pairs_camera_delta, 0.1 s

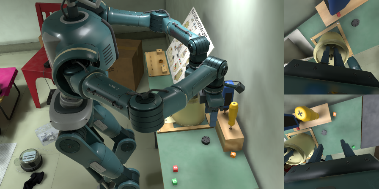R 239 77 1069, 7 77 63, 6 63 -78, 58. L 221 -16 1237, 8 77 63, -62 53 -58, 15. Base. Camera 1734, -7 -77 -63

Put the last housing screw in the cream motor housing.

R: position x=+0 y=+0 z=+0 | L: position x=-9 y=-30 z=+9 rotation rx=+0.0 ry=+0.0 rz=+0.1 grip=+10 | base forward=+0 left=+0 turn_left=+0.0
